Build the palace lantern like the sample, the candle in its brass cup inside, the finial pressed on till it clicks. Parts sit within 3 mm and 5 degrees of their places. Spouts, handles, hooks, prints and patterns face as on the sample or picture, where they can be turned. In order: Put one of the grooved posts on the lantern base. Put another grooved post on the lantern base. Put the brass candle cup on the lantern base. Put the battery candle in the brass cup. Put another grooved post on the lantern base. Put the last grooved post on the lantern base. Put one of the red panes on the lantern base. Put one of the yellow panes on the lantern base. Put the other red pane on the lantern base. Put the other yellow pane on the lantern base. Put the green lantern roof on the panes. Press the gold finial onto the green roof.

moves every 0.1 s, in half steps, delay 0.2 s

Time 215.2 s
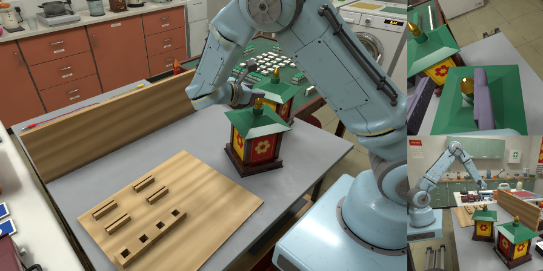C537 R541598433585529545546501411050e528520370

R466478486
R479488492
R489494495
hold
hold
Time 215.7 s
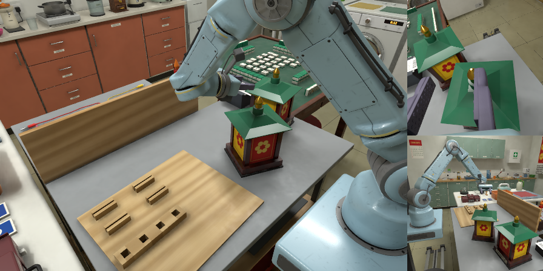C537 R533590428585529544546501411050e529518364

hold
hold
hold
hold
hold
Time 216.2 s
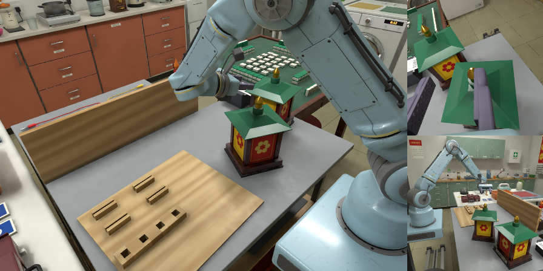C537 R532590428585529544546501411050e529518364

hold
hold
hold
hold
hold
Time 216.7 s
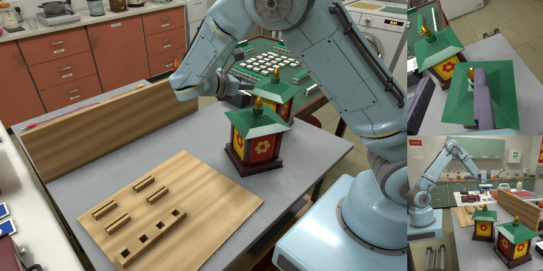C537 R532590428585529544546501411050e529518364

done
